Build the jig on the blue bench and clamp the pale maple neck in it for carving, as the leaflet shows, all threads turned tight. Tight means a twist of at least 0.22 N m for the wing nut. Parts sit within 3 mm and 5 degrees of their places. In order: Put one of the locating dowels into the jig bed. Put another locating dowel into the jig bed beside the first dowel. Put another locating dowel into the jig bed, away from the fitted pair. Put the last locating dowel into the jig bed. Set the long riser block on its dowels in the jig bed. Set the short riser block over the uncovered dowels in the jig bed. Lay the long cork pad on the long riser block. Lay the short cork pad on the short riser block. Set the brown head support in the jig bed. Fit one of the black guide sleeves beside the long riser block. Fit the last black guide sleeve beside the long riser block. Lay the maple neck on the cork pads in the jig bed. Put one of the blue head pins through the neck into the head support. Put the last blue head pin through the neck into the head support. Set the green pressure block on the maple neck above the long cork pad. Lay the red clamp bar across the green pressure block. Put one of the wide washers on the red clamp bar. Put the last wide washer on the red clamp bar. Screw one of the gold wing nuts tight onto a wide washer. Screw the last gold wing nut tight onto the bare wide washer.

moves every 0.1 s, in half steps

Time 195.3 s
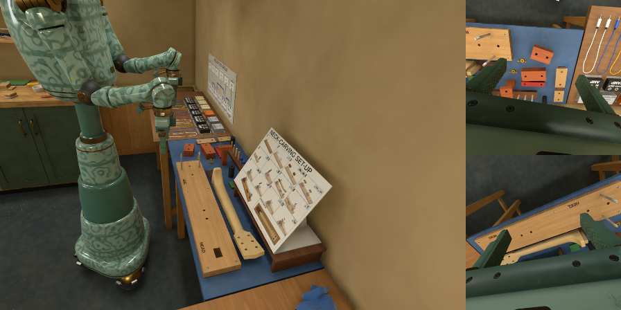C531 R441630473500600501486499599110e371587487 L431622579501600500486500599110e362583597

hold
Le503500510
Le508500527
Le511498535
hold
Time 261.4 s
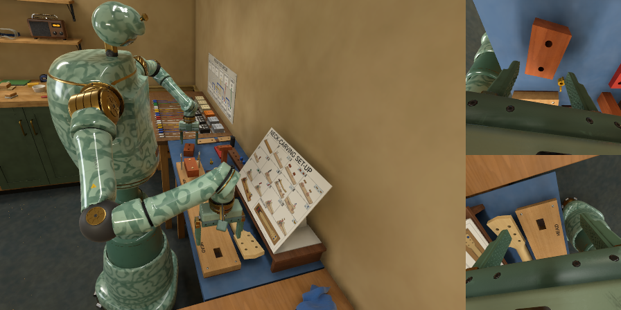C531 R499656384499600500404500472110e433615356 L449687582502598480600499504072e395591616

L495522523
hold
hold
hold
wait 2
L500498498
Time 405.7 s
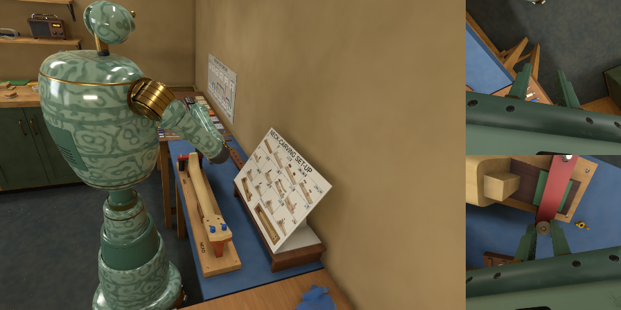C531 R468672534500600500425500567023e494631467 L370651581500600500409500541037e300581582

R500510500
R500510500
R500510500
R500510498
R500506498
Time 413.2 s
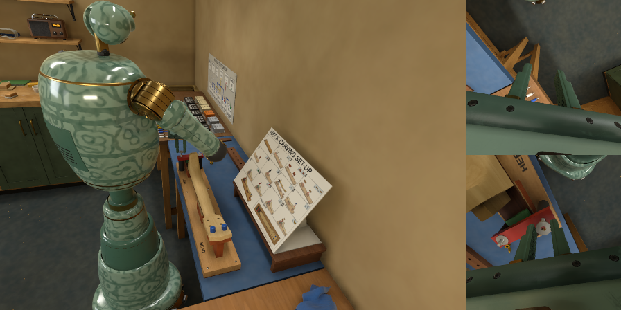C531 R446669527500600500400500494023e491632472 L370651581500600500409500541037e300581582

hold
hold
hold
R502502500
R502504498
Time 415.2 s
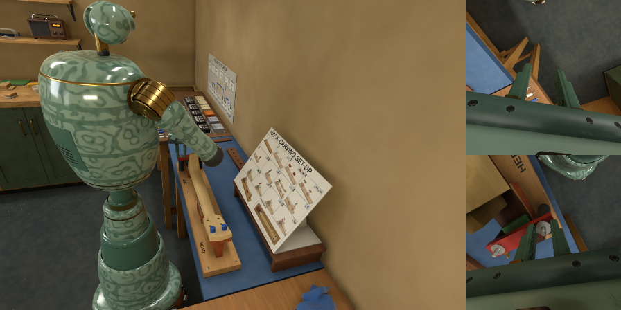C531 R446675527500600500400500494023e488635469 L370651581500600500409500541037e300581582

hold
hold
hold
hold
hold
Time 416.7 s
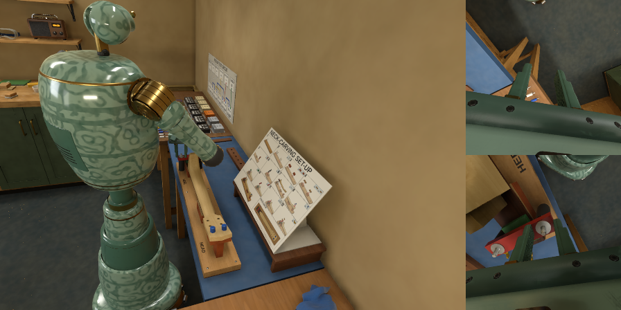C531 R446675527500600500400500494032e488635469 L370651581500600500409500541037e300581582

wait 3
R500496500
R500482500
R500468500e512486512
R500466502e512484514
R504472512500498500500e509486517
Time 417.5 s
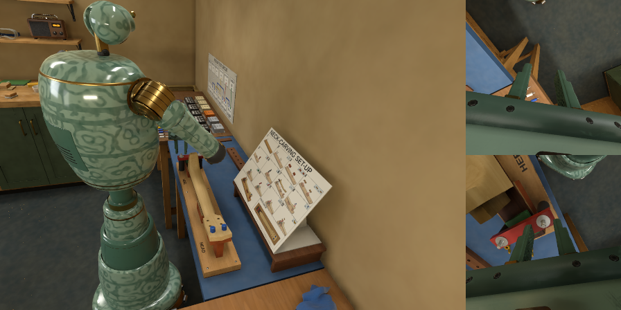C531 R446670527500600500400500494032e490633471 L370651581500600500409500541037e300581582

R517484532500496500500
R528498556500492500503
R540514581500488500500
R547530598500486500500e456512543
R550554606500486500500e442516547
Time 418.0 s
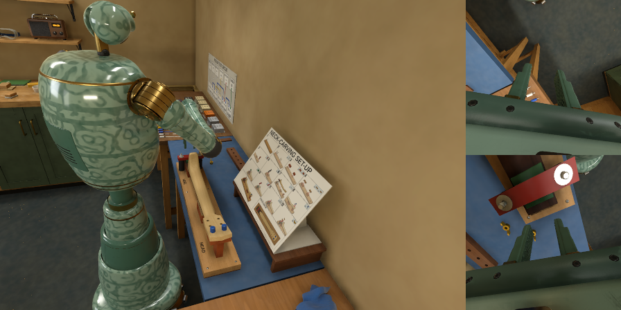C531 R456673546499600500401499485035e486632480 L370651581500600500409500541037e300581582

R549576600500486500500e443508551
R543586585502488498500e455496549
R534582568504490497500
R520564542
R509544517504496499500
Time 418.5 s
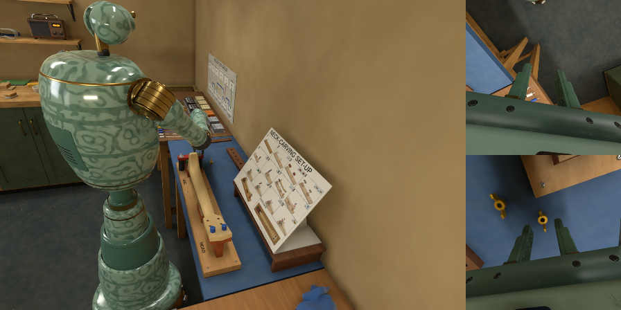C531 R464692564499600499403499477035e474631492 L370651581500600500409500541037e300581582

R503522506
hold
hold
hold
R500506498
R500516498
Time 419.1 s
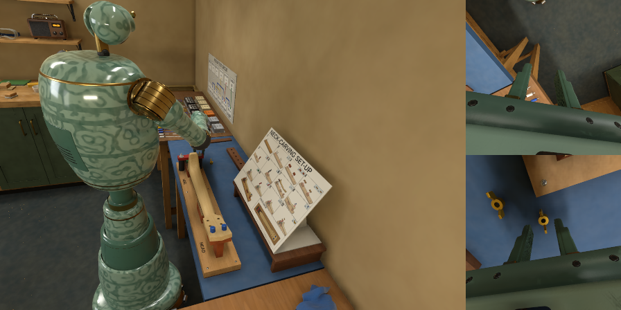C531 R464694564500600500403500476035e473631492 L370651581500600500409500541037e300581582

R500528500
R500536500
R500530500
R498520498
R500510498
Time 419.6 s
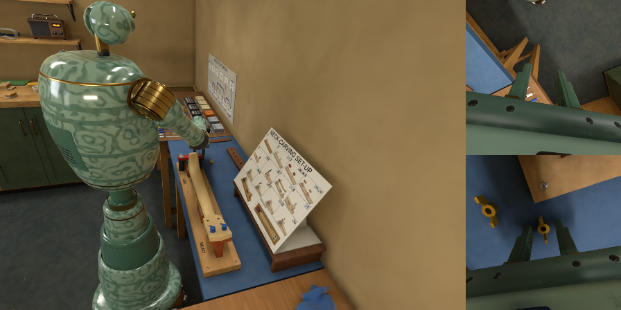C531 R464702564500600500403500476035e471632493 L370651581500600500409500541037e300581582

R500506498500498500465
R500502500
hold
hold
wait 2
R500496500
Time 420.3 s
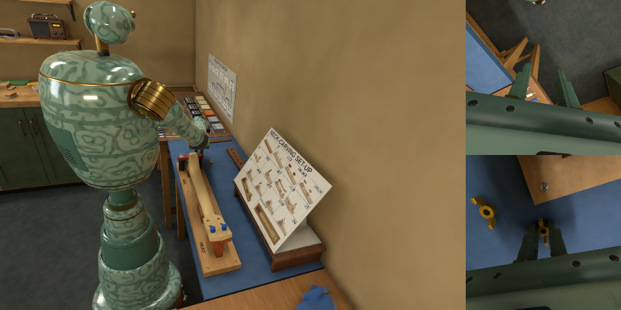C531 R464702564500600500403500476017e471632494 L370651581500600500409500541037e300581582

R500484500
R500464500
R500438498
R499416496
R503406479
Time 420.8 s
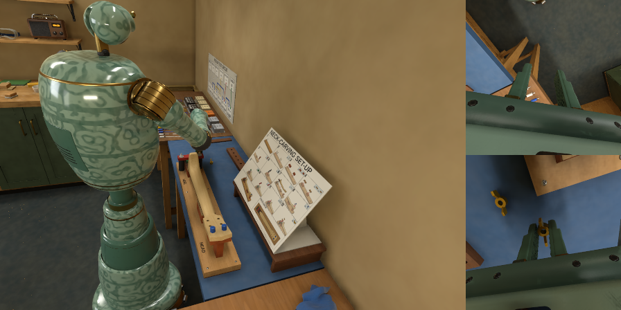C531 R464688564500600501403500476017e474631492 L370651581500600500409500541037e300581582

R504404461500498500500
R508410430500496500500
R512418405498494500500e567494436
R513442395496492501500
R512470399496492501500
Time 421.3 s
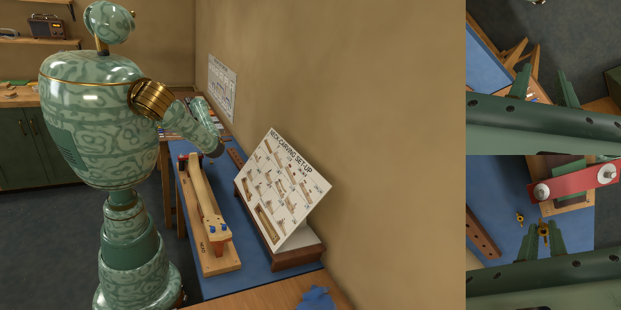C531 R467668543500600502404501471017e489631477 L370651581500600500409500541037e300581582

R507492424496494501500
R505500451
R503500477498498500500
R501500492
R500500498
hold
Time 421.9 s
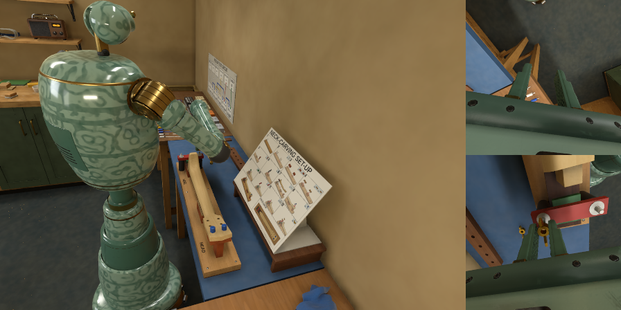C531 R468668534500600500405500469017e494630468 L370651581500600500409500541037e300581582

hold
R500502498
R502506498
R502508498
R500508498
R500508498
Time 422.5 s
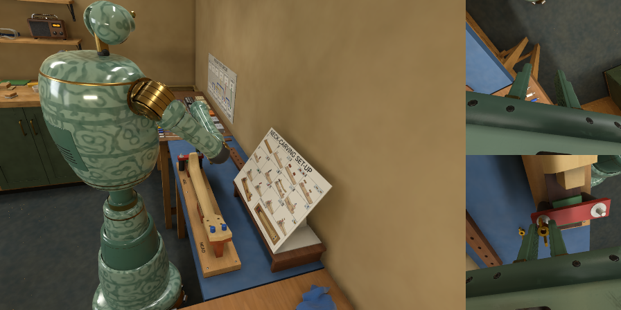C531 R468670534500600500405500469017e494631467 L370651581500600500409500541037e300581582

R500508498
R500508500
R500508500
R500510498
R500508498
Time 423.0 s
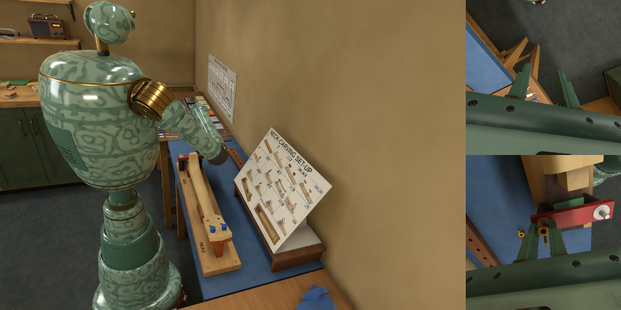C531 R468672534500600500405500469017e493632467 L370651581500600500409500541037e300581582

R500508498
R500508498
hold
R500498498
hold
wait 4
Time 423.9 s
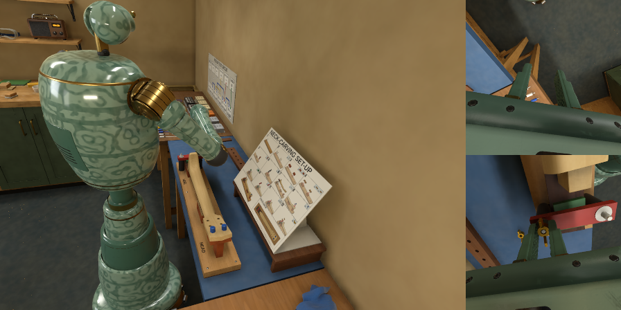C531 R468673534500600500405500469017e492633466 L370651581500600500409500541037e300581582

R500498498500546500500
R500500498502592500500
R500500498502612500500e504496499
R500500498500614500500
R500500498500614500500e502498502
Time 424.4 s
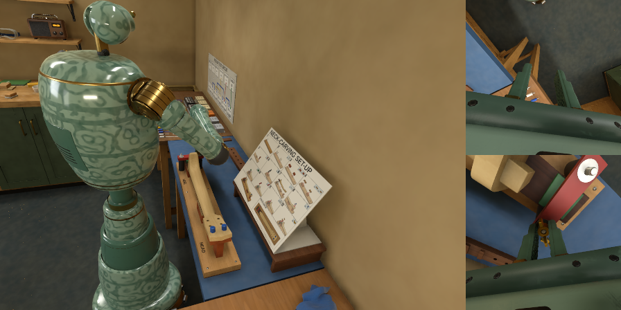C531 R468673534500600500413500549017e493632466 L370651581500600500409500541037e300581582

R500500498502612500500
R500500500502614500500
R500500500502606500500e502496502
R502498498500568500500
R502500498500526500513
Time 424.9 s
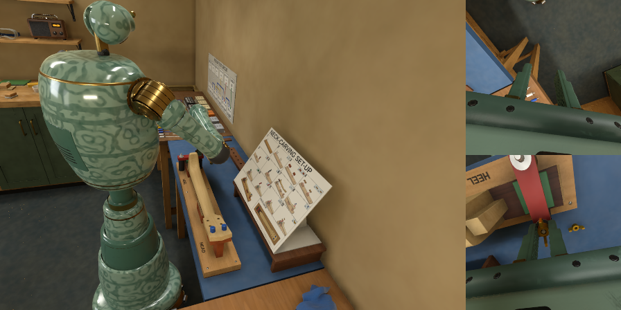C531 R468674534501600500475500597017e494631467 L370651581500600500409500541037e300580582

hold
hold
R500498500
hold
hold
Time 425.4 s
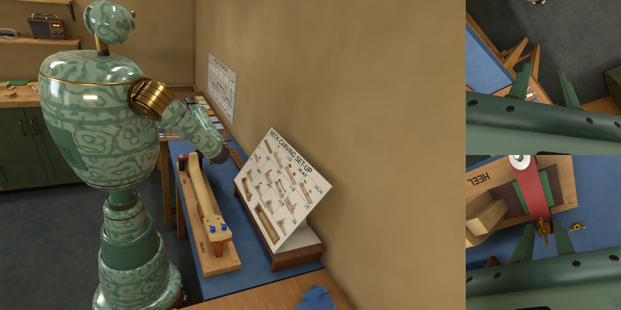C531 R468674534501600500476500597030e494631467 L370651581500600500409500541037e300581582

R500498500
R500488500
R500476500
R500472500
R501474496500500502470
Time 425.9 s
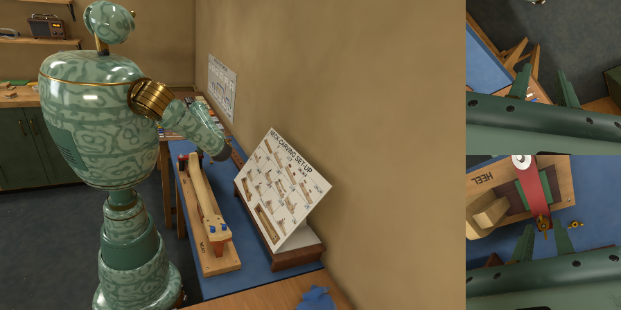C531 R468669534501600500475500597030e496628468 L370651581500600500409500541037e300581582

R506482475
R512492458e517498463
R509498466e508502471
R502500486
hold
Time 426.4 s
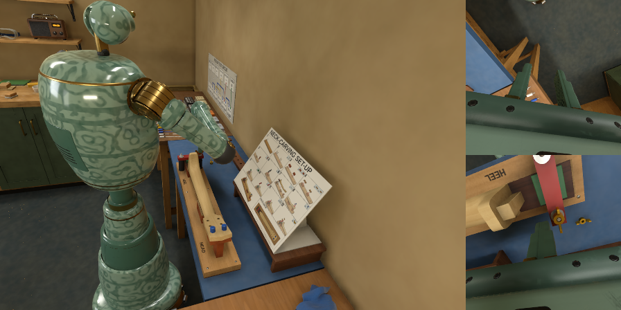C531 R470667528500600501476499597000e499627463 L370651581500600500409500541037e300580582

hold
R500500500
hold
hold
hold
R500506500
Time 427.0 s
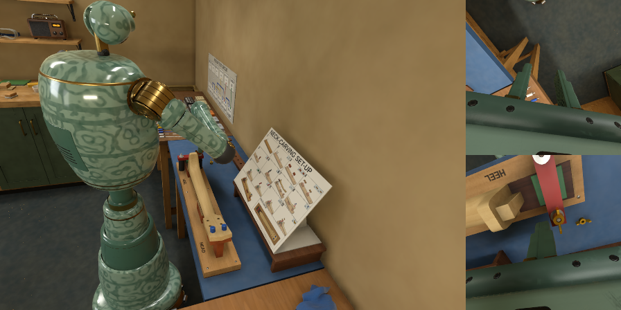C531 R469668528500600500476500597000e499627463 L370651581500600500409500541037e300581582

R500512500
R500514498
R496512499498498500500
R482508499500484498500
R464502501500470498500
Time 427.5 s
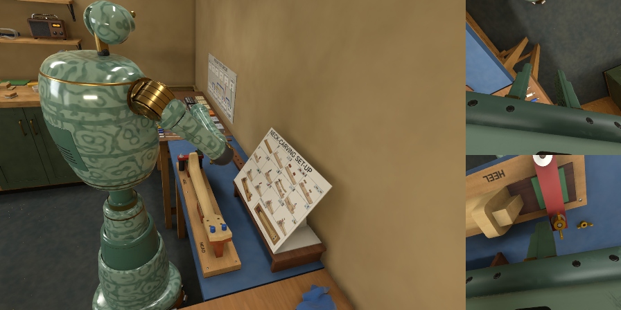C531 R468671528500600500471500596000e497629463 L370651581500600500409500541037e300581582

R458498514500464500500
R466498531500462500500e475510538
R482500543500462500500e474510540
R497500547500462502500e477506538
R517500544500462502500e486500528
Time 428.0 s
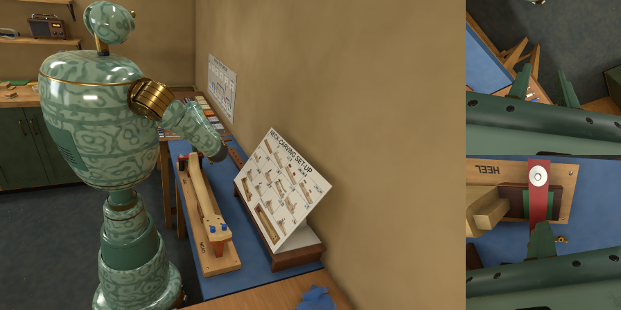C531 R461671536500600500441500581000e492631472 L370651581500600500409500541037e300581582

R532498536500462500500e490498518
R545498520500462500500e500498502
R549498503500462500500
R546500483502462498500
R540500468502462498500
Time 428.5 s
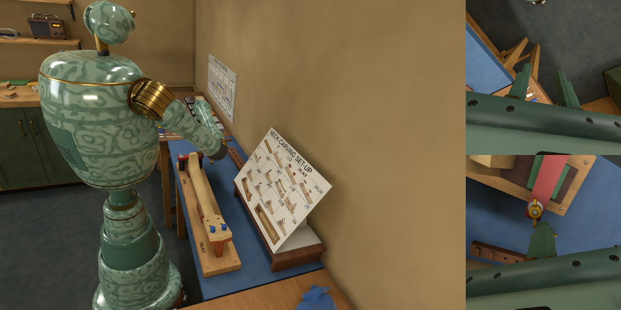C531 R471671539500600500417500556000e492630471 L370651581500600500409500541037e300581582

R526500456500462500500
R507500450500462500500
R487500453500462498500e505508463
R470500460498462498500e498510474
R458500476498462500500e493508493
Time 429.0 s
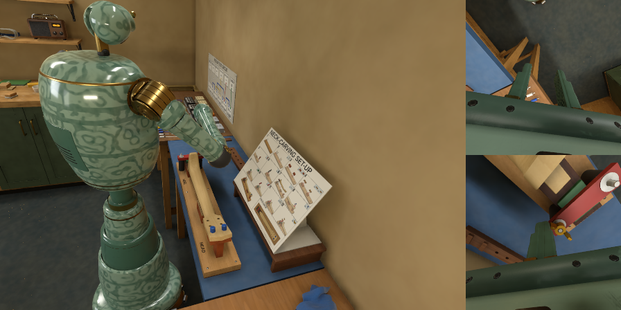C531 R472671528501600501403501524000e495632461 L370651581500600500409500541037e300581582

R452500491498462500500e489508508
R451500509498462500500e481510525
R457498526500462500500
R472498541500462502500
R489498548500462502500
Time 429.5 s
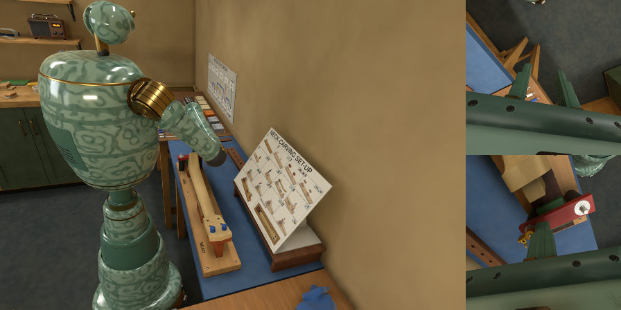C531 R462671532501600500401501489000e491634468 L370651581500600500409500541037e300581582

R507500547500462500500
R524500541500462500500
R538500527500462500500e494502511
R548498511500462500500e499502496
R550498495502462500500
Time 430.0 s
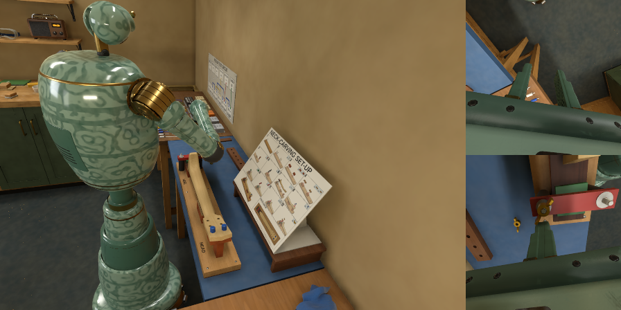C531 R468671540500600500410500455000e488633473 L370651581500600500409500541037e300581582

R543498478502462500500
R531500461500462500500
R517500451500462498500
R495500450500462500500
R478500457500462500500e501510467
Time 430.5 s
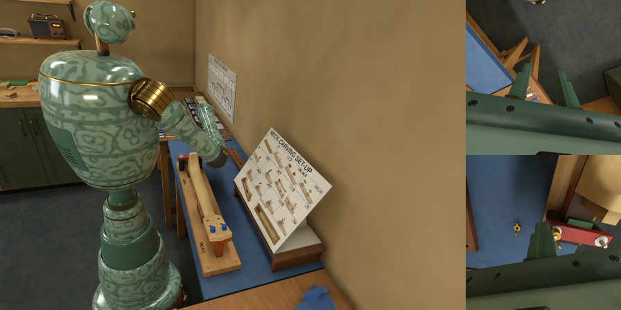C531 R474670531500600501431501428000e492634463 L370651581500600500409500541037e300581582

R463500469498462500500
R455500480498462500500e500500500
R452500501500462500500e503492518
R454500519500462500500e492496531
R462500534498462500500e482502543
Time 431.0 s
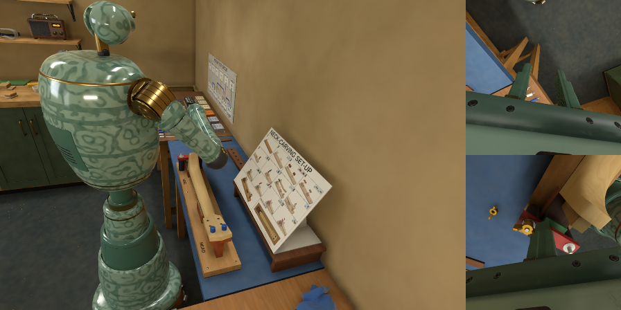C531 R464671529500600501460501408000e492634464 L371651581500600500409500541037e300581582

R478498544498462500500e476504544
R499498547500464502500
R517498544500464502500
R531498534500462500500
R544498522502462500500
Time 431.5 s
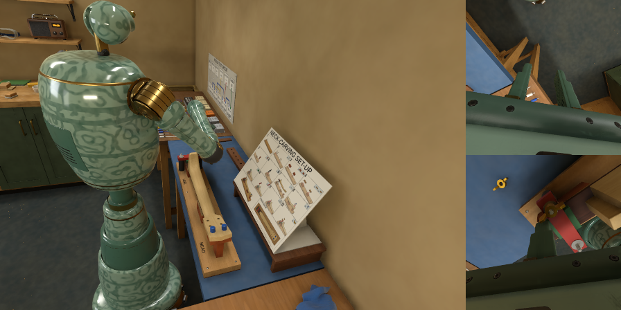C531 R464671539500600499493499400000e487634473 L370651581500600500409500541037e300581582

R549500503502462500500
R548500485502462500500e509504476
R538500468500462500500e511506464
R524500458500462498500
R507498452500462498500
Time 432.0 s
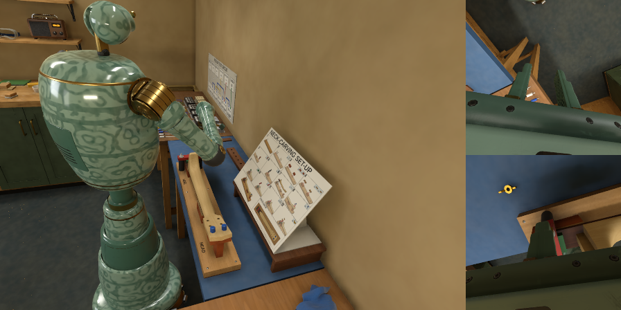C531 R474671535500600500528500404000e490634467 L370651581500600500409500541037e300581582

R489498451500462500500e519496461
R472500460500462500500e518492473
R458500474500462500500
R452500491498462500500
R451500509498462500500
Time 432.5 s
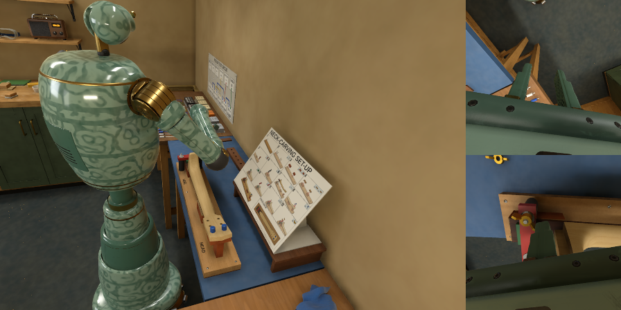C531 R467671527500600500559500419000e492634461 L370651581500600500409500541037e300581582

R460500528498462500500
R469500539500462502500
R487498546500462502500e492492542
R505498546500462500500
R528498538500462500500
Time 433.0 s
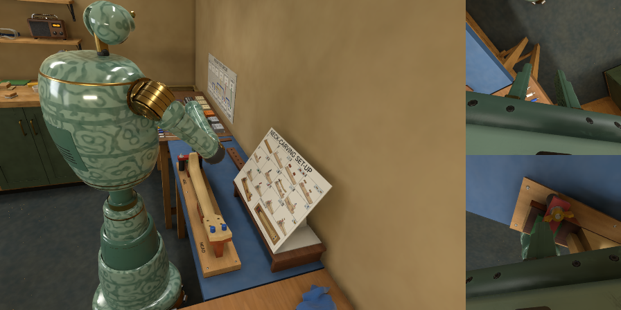C531 R462671537500600499583500445000e489633472 L370651581500600500409500541037e300581582

R536496525500466502500
R528482512502478500500
R512472502502492500534
R504476487
R502488475
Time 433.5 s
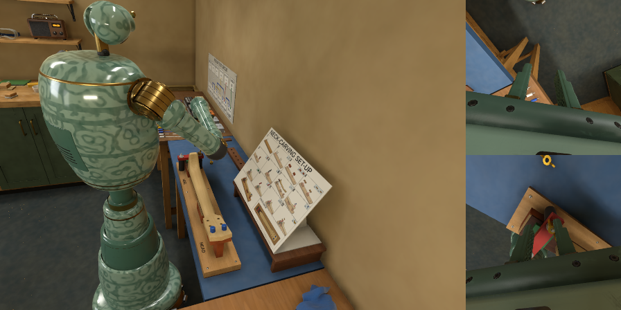C531 R467667539500600500591500460034e492630473 L370651581500600500409500541037e300581582

R504496469
R504498471500498500500
R503498481500486500500
R501500492500476500500
R500500498498482500500
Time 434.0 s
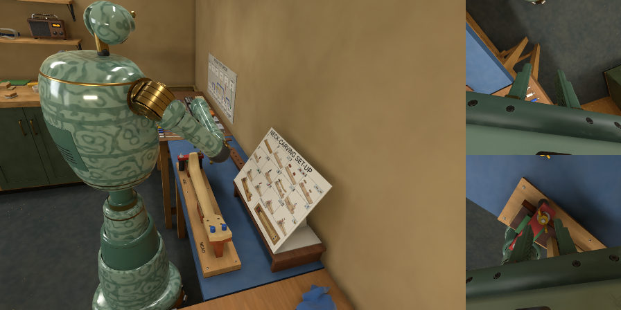C531 R468666534500600500595501468034e494630468 L370651581500600500409500541037e300581582

hold
R500498500500498500500
hold
hold
R500508500e490510497
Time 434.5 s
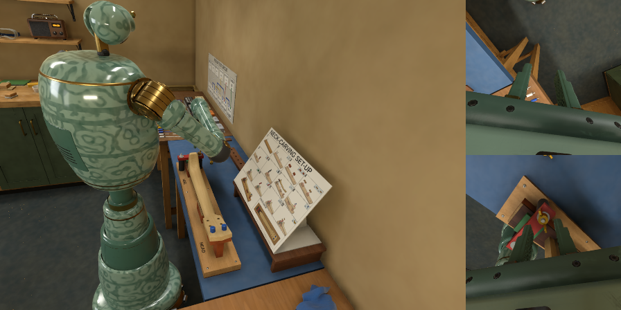C531 R468666534500600500596500471034e494630469 L370651581500600500409500541037e300581582

R500516500e483516496
R500526500e479522493
R500532500
R500530500
R500520500
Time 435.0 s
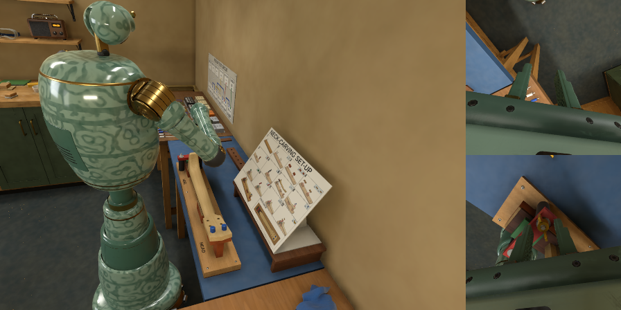C531 R468672534499600500596501471034e489635467 L370651581500600500409500541037e300581582

R500512500
hold
hold
R498500500
R498500500500500500466
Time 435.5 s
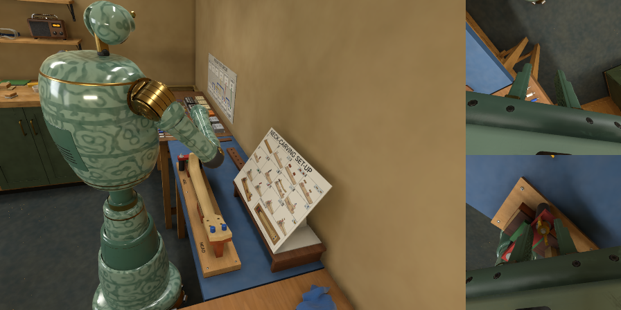C531 R468674534499600500596501471034e488636466 L370651581500600500409500541037e300581582

hold
hold
hold
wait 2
R500498498500524500500
R500498498500568500500e502498500
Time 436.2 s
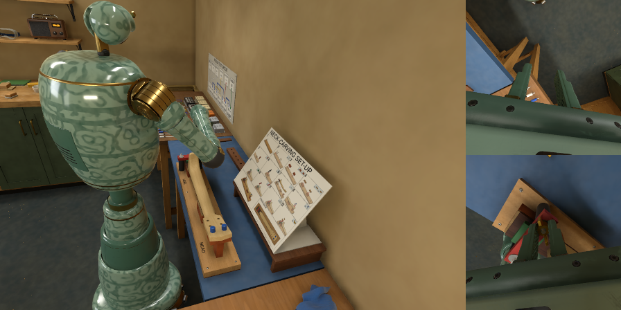C531 R468674534500600500591500459017e489636466 L370651581500600500409500541037e300581582

R500498500500602500500
R500498500502612500500e504496499
R500498500502612500500
R500498500500612500500e504498499
R500498500500606500500
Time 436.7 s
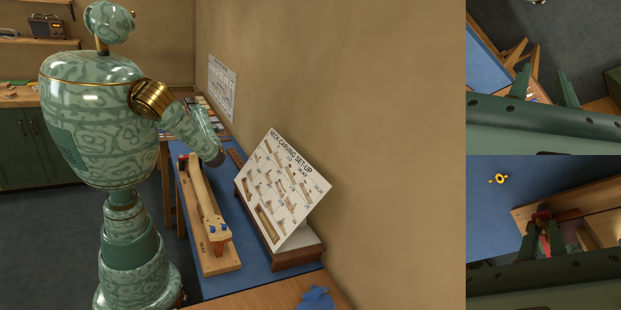C531 R468674534499600500515500401017e490635466 L370651581500600500409500541037e300581582

R498498500500594500500
R500498500500580500500e502498500
R500498500500578500500
R500498500500568500500
R500498500502548500500
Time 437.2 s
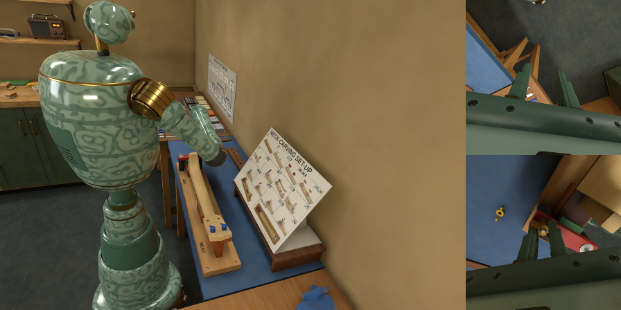C531 R468674534500600500451500413017e491634467 L370651581500600500409500541037e300581582

R500498500502534500500
R500500500500488500500
hold
hold
hold
hold
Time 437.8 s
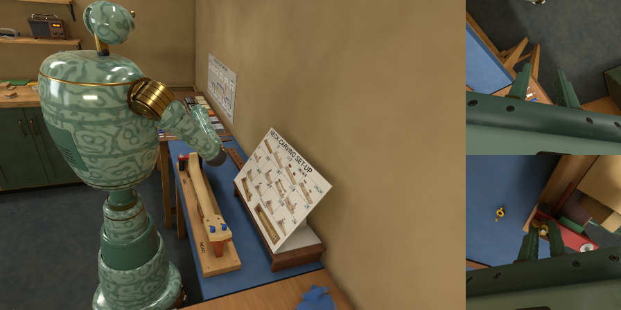C531 R468674534499600500453500412016e491634466 L370651581500600500409500541037e300581582

R500500500500500500518
hold
hold
R500498498
hold
hold
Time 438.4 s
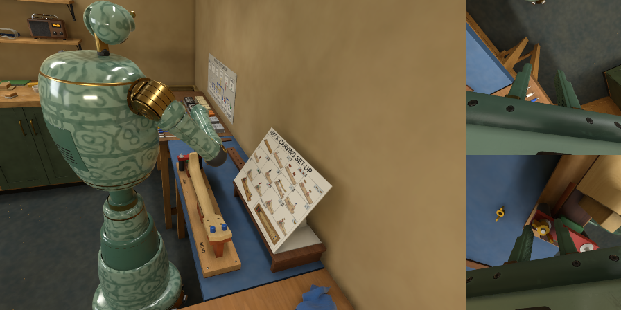C531 R468674534499600500453500412034e491633466 L370651581500600500409500541037e300581582

R500492500
R500478500
R500466500
R502462502e516480514
R505470509500510500500e511484517
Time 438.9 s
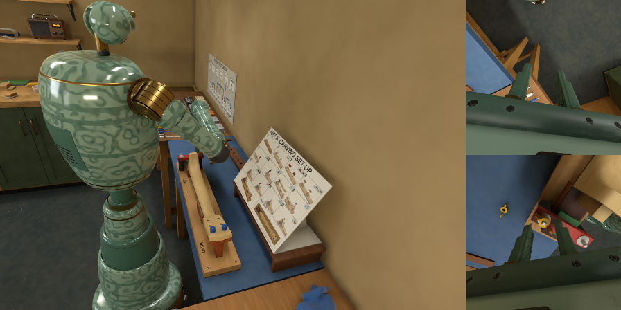C531 R468667534499600500452500412034e494630468 L370651581500600500409500541037e300581582

R516486524500526500500e501488522
R528498542500542500500e494490531
R539502559500558500500e490490542
R544516568500570500500e481494547
R545536570500572500500
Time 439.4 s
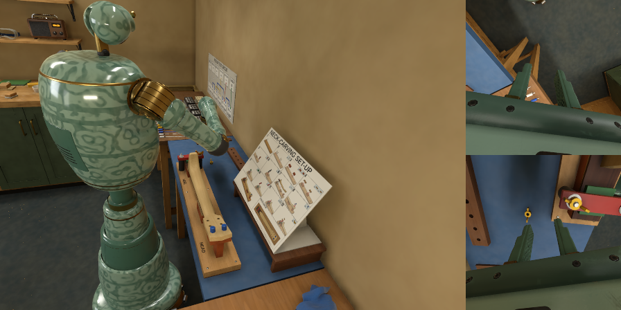C531 R477669548499600499417499444034e492628477 L370651581500600500409500541037e300581582

R540556563502564498500
R531572548502548498500
R520582529502530498500
R510584513502514500500
R502572502
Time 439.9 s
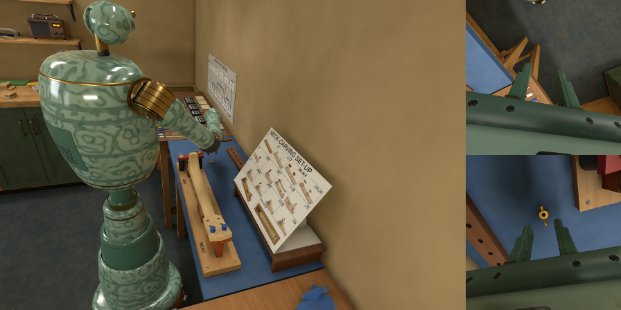C531 R483688557499600499404499473034e484630485 L370651581500600500409500541037e300581582

R500552498
R500530498502500498500
hold
hold
hold
R500506500
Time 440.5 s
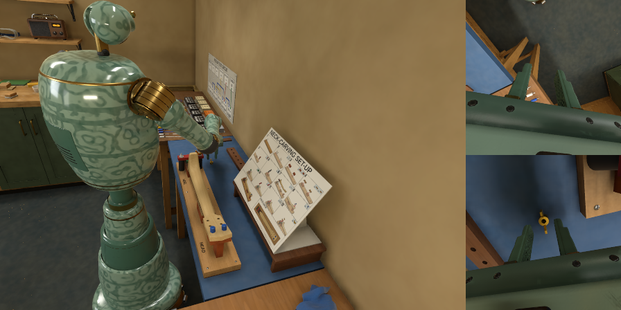C531 R483694557500600500404500473034e482631485 L370651581500600500409500541037e300581582

R500516500
R498528500
R498534498
R500530498
R500520500
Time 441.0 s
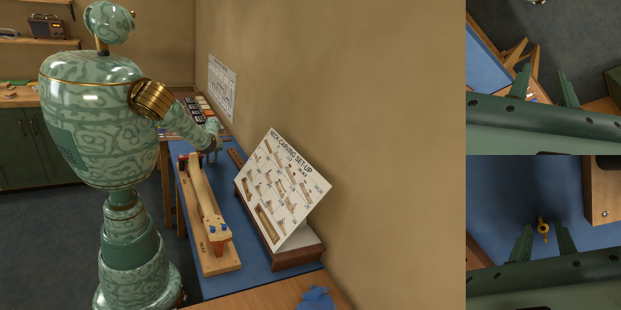C531 R483701557500600500404500473034e480632486 L370651581500600500409500541037e300581582

R500510500
R500504500500500500466
hold
hold
hold
